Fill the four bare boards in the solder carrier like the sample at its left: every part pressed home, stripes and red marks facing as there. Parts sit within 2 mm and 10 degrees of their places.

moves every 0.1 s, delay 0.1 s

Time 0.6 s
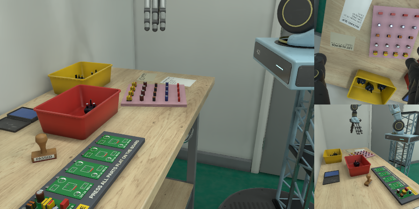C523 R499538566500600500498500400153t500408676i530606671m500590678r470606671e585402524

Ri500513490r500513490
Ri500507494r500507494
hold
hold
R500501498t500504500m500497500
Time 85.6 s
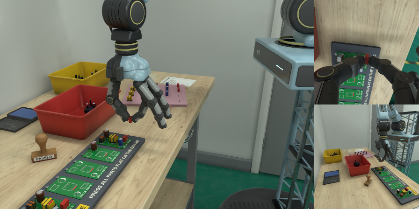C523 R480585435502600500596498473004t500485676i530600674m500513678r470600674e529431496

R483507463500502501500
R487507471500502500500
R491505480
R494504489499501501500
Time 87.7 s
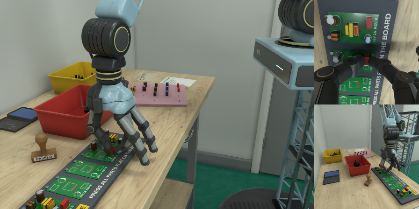C523 R472596414499600500595501467005t500485676i530600674m500513678r470600674e519443479

hold
Rt500499500m500501500
Rt500499500
Rt500496500m500503500
Rt500497500
Ri500508496r500508495
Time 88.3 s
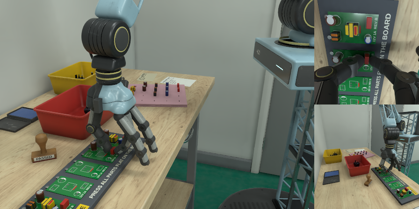C523 R472596414499600501595501467009t500483676i530600674m500515678r470600674e519443479

Ri500515491r500516490
Ri500516489r500518488
Ri500515489r500515489
Ri500510492r500510493
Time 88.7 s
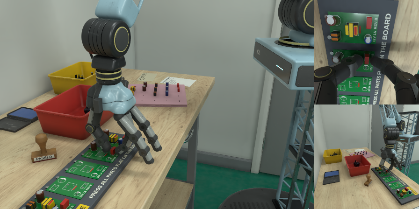C523 R472596414499600500595501467014t500481676i530613666m500517678r470614665e519443479

R500498501499500498500i500506495r500506495
R499496501499500497500i500503497
R499497500
R500499499r500501499
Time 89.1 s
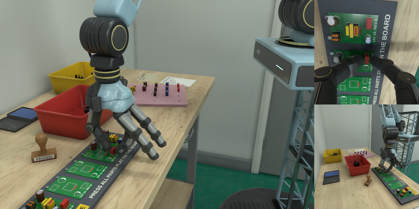C523 R471595415501600500595499467014t500481676i530623658m500517678r470623658e519443481

hold
Ri500501500
hold
hold
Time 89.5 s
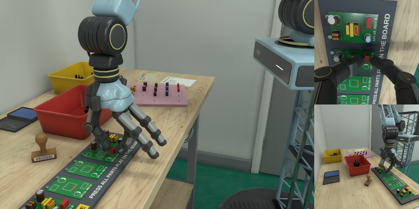C523 R471595414501600500595499467014t500481676i530625657m500517678r470624657e518444481

R500501500t500504500m500496500
Rt500505500m500494500
R500501500t500505500m500494500
Rt500505500m500494500
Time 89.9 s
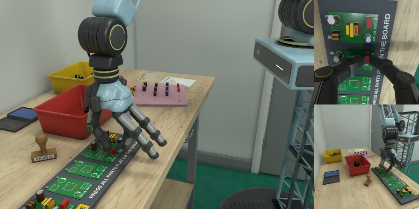C523 R471595414501600500595499467008t500483676i530625657m500514679r470624657e518444481

Rt500504498m500493497
Rt500512494i500497503m500480490r500496504
R500504500t500519490i500493506m500469482r500493506
R500507500t500522489i500492507m500467481r500493506
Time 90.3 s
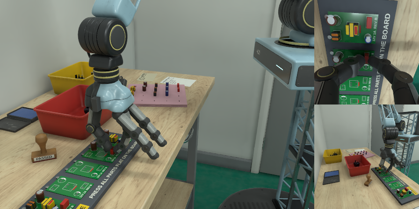C523 R471596414501600500595499467003t500485676i530624657m500512678r470624658e518444481

R500507501t500521490i500492506r500492506
R500507501t500520490i500492506r500492506
Ri500492506r500492506
R500506500i500492505r500492505
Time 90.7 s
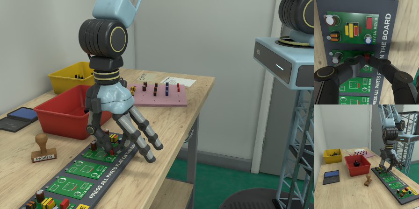C523 R471597414501600500595499467002t500487675i530614666m500511678r470614665e518444481

R500502500i500494504r500492505
R500498500r500492505
R500498500i500496502r500492504
hold
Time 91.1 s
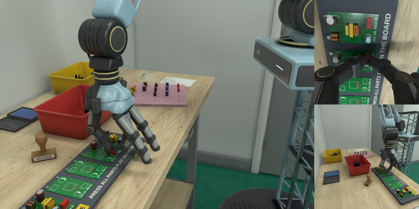C523 R471596414501600500595499467002t500487675i530607671m500512678r470604672e518444481

R500498500
Ri500496502m500467481r500496502
hold
Ri500496502
R500497500
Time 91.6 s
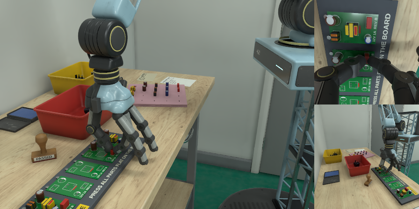C523 R471596414501600500595499467002t500487675i530600674m500511678r470596676e518444481

Ri500497501r500499500
hold
Ri500497501
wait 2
Rt500510496m500482492
R500498500t500501500i500501500m500499500
Rt500499500m500501500
hold
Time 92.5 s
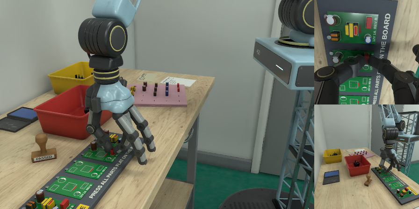C523 R471596414501600500595499467003t500486675i530595676m500512679r470594676e518444481

R501498501t500499499m500500499
R501497501m500500499
R500493501t500495499i500501499m500504499r500502499
R500489501t500494501i500514492m500506500r500515492
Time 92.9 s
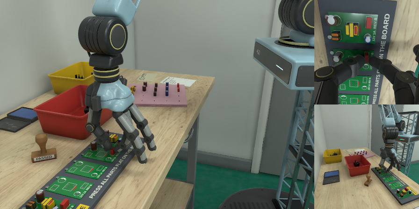C523 R472595414501600500595499467006t500485675i530596676m500514678r470594676e519443481

R502485504i500517490r500517491
R504482510500499500500t500496501i500519488r500516490
R507485519i500515489r500515490
R510491528500498499500i500511491m500501500r500512491
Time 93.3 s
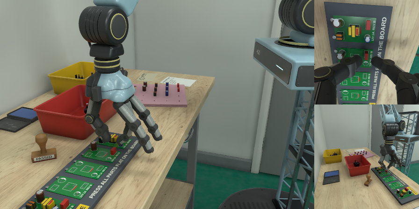C523 R472589416501600500595499468017t500479676i530613666m500519678r470611668e522439484

R513495538500497499500r500509493
R516496547500496499500
R519497552500496499500i500502499r500504496
R519498553500496499500r500502498
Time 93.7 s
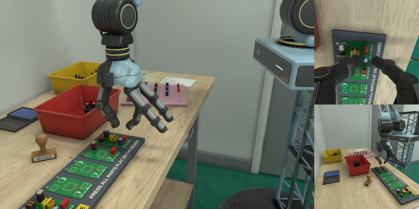C523 R478586432502600500596498472019t500478676i530623658m500520678r470623659e527433495

R519500553500496499500r500502498
R518500553500496499500
R519500553500496499500
R519500553500496499500
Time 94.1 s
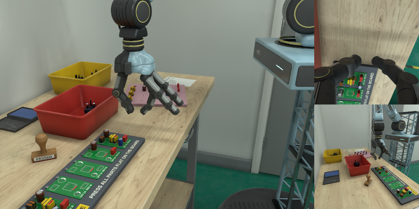C523 R486585455502600499598497478019t500478676i530625657m500520678r470622659e536426509

R519500553500496499500r500503497
R518500553501496499500
R518500553501496499500
R518500553500496499500
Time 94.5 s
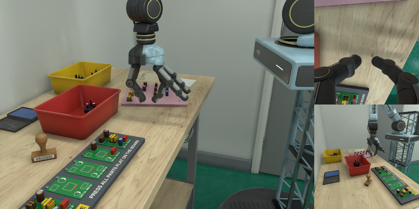C523 R494585479503600499599497484019t500478676i530625657m500520678r470622659e545422522

R519502553500496499500
R519504553500497499500
R518506551501497499500
R517508549501496499500
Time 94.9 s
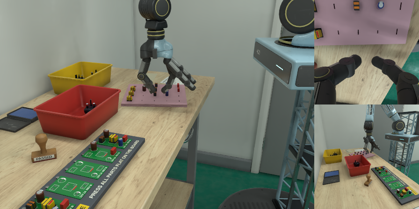C523 R502586502504600499599496490019t500478676i530625657m500520678r470622659e555420535

R515509541
R511509532500498500500
R507507522501498500500
R505504513
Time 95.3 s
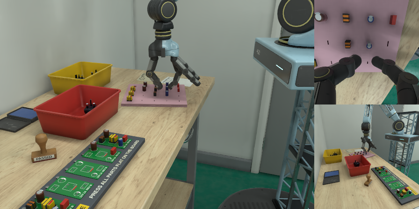C523 R509590520505600499600495495019t500478676i530625657m500520678r470622659e561422545

R502501506
R501500502500500500500
hold
hold
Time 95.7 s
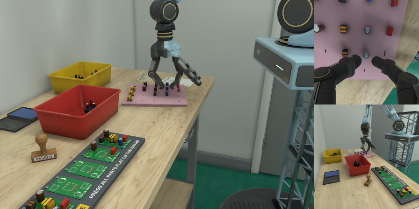C523 R510591524505600500600495496019t500478676i530625657m500520678r470622659e562422547

hold
hold
R499501500
hold
